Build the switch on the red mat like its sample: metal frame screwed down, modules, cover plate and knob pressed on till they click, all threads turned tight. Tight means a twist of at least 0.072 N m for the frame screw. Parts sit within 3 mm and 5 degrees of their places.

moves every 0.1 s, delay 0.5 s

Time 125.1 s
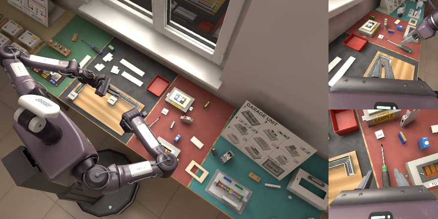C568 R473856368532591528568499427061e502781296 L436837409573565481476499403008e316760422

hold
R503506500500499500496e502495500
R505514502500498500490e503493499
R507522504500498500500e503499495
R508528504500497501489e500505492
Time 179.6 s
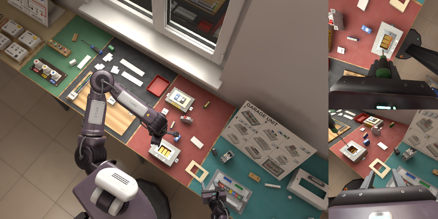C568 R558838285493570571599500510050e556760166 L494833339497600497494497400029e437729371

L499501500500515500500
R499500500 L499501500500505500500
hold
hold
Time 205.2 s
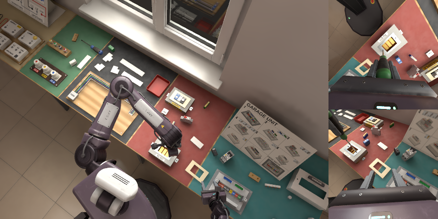C568 R558838285493570571599500510050e556760166 L511833326501600501492499600029e457734367

L498501499501557499500e503489494
L499501499500557499500
L499501500500558500500e503489493
L499501500500555500500
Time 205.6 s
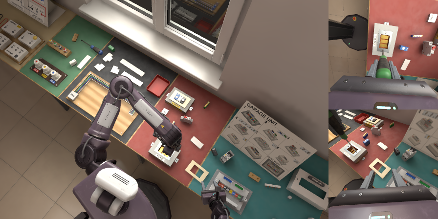C568 R558838285493570571599500510050e556760166 L512833326501600500569499573029e457729365

L498501500500541499500
L498501500500527499500
L499501500500521499500e503495496
L499501500500520500500
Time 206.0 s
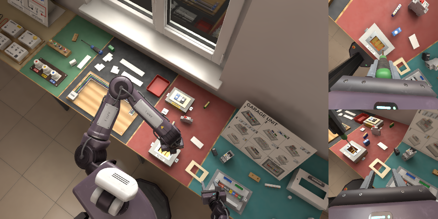C568 R558838285493570571599500510050e556760166 L511833326501600499600499506029e457726363

L499501500500520500500
L499501500500519499500
L498501500500519499500
L498501500500519499500
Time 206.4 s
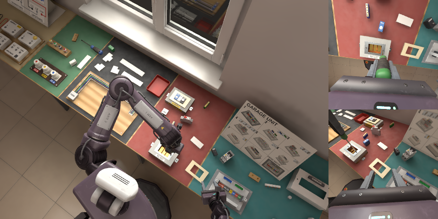C568 R558838285493570571599500510050e556760166 L511833326501600499584499446029e458722361

L499501500500519500500
L499501500500520500500e502504501
L499501500500520499500
L498501500500522499500
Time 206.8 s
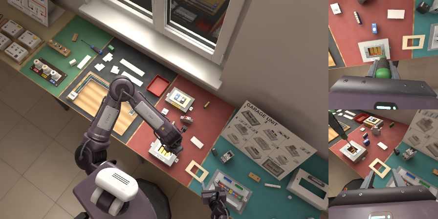C568 R558838285493570571599500510050e556760166 L511833326500600499565499424029e459720359

L498501500500535499500
L499501500500549500500e503502499
L499501500500556500500
L499501500500557500500e503502500
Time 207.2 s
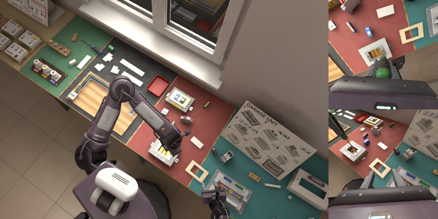C568 R558838285493570571599500510050e556760166 L511833326500600499541499409029e459720359

L498501500500557499500
L498501500500558499500e501502501
L499501500500557500500
L499500500500553500500e502499498
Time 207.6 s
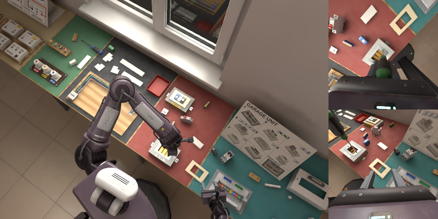C568 R558838285493570571599500510050e556760166 L511833326499600499490499401029e460719358

L499497500500534500500e499502502
L498493500500509500500
L498493500500478499500
L498496500500454499500
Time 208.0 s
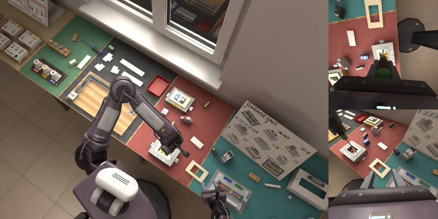C568 R558838285493570571599500510050e556760166 L511833326499600501412500452029e461718357

L498499500499445500500
L499500500499444500500
L499500500500444500500
L499499499500444500500
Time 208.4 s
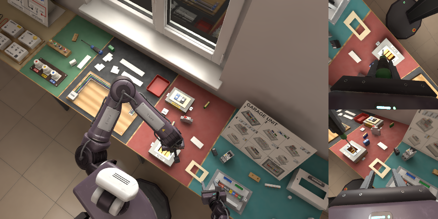C568 R558838285493570571599500510050e556760166 L511832326499600501401499488029e460718358

L499499499500444500500e498511506
L499500500500444500500
L498500500500444500500
L498499500500444499500e498505503
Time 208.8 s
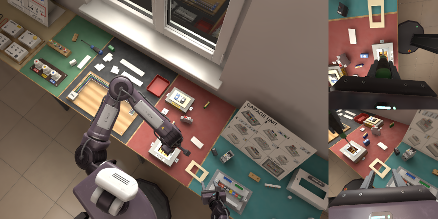C568 R558838285493570571599500510050e556760166 L511831326499600500437499423029e458724362

L499499500500444499500
L499499500500443500500e499508504
L499500500499443500500
L499499500500446500500
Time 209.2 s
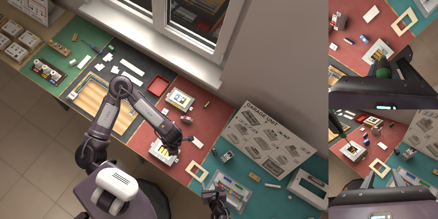C568 R558838285493570571599500510050e556760166 L512831326500600499528499404029e456731366

L498499500500460500500e500505502
L499499500500474500500
L498500500500480500500
L498500500500481500500
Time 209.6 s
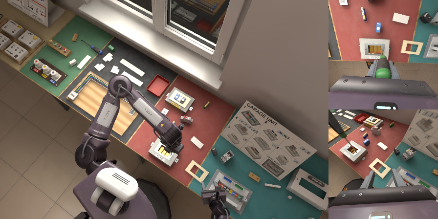C568 R558838285493570571599500510050e556760166 L511831326501600499586499449029e455733367

L499499500500482500500e500497500
L499499500500479500500e502492497
L498499500500466500500e501497499
L498499500500454499500e500503501
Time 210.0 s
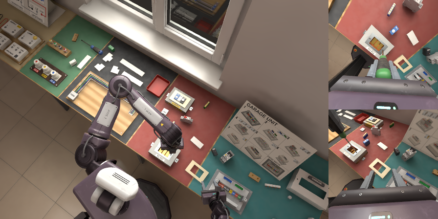C568 R558838285493570571599500510050e556760166 L512831326502600500599499513029e455736368

L499499500500461499500e501499499
L498500500499474500500e502494497
L499499500499480500500
L499499500500481500500
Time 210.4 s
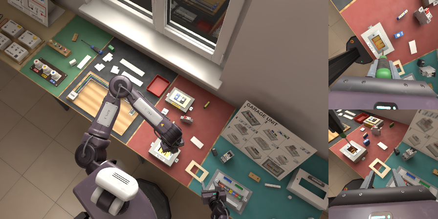C568 R558838285493570571599500510050e556760166 L512831326502600500592499539029e456735368

L498500500500482500500
L499499500500479500500
L498499500500466500500e502498498
L498500500500456500500e503494497
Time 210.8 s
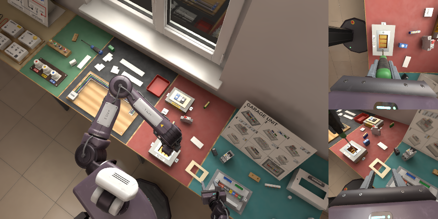C568 R558838285493570571599500510050e556760166 L511831326502600500558499582029e456734367

L498504500500469500500
L499507500
L499505500500498499500
hold
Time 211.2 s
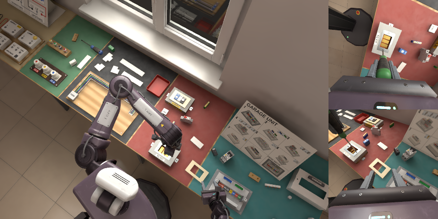C568 R558838285493570571599500510050e556760166 L512831326502600501530499595029e456736368

L498501500
hold
L499501500500504500500
L499501500500524500500e502495497
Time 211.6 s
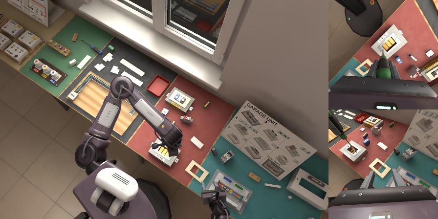C568 R558838285493570571599500510050e556760166 L512833326501600501487499599029e457735367

L499501500500546500500
L498501500500556499500e500490496
L498501500500557499500
L499501500500557499500
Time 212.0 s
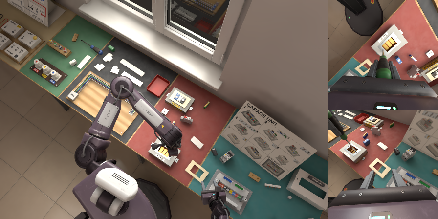C568 R558838285493570571599500510050e556760166 L511833326501600501487499599029e457735367

L499501500501557500500e503489494
L499501499501558500500
L499501500500558499500e502488493
L498501500500557499500
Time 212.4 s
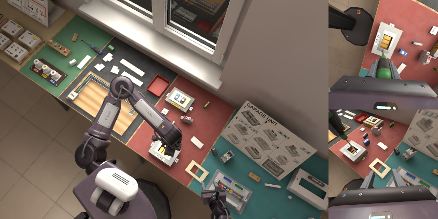C568 R558838285493570571599500510050e556760166 L511833326502600500552499586029e457731366

L498501500500557499500
L499501500500558500500e505488491
L499501500500557500500
L498501499500557499500
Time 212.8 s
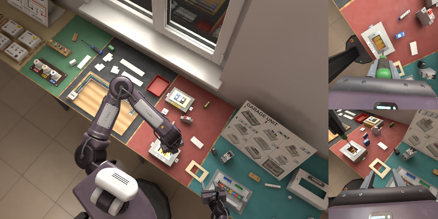C568 R558838285493570571599500510050e556760166 L512833326501600500596499527029e457727364

L498501500500557499500e503498497
L498501500500558500500
L499501500500558500500e503502499
L498501500500557499500
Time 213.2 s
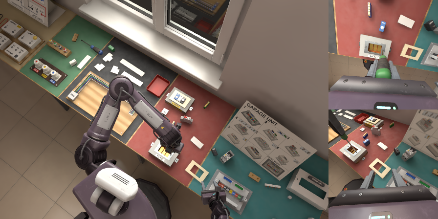C568 R558838285493570571599500510050e556760166 L511833326500600499583499444029e458722361

L498501500500557499500e502502500
L499501500500557500500
L499501500500555500500e502503501
L499501500500542500500
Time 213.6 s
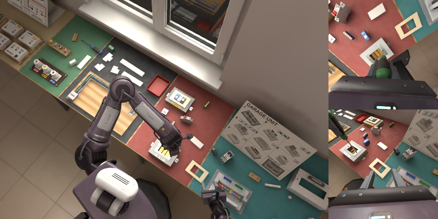C568 R558838285493570571599500510050e556760166 L511833326499600499500499400029e460719358

L499501500500527500500
L498501500500520499500
L498501500500519499500
L499501500500519500500
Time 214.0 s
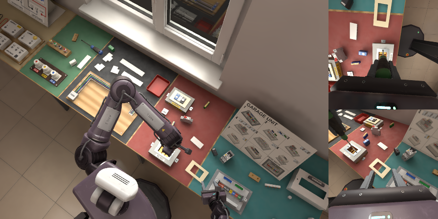C568 R558838285493570571599500510050e556760166 L511833326499600500432500426029e461718357

L499500500500518500500e501504502
L499497500500512500500e498507506
L498493501499500500500
L498493501499477499500
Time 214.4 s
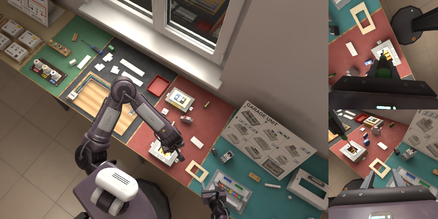C568 R558838285493570571599500510050e556760166 L511833326499600501406500467029e461718357

L498496499500455499500
L498499499500445500500
L499500500500444500500
L499500500500444500500
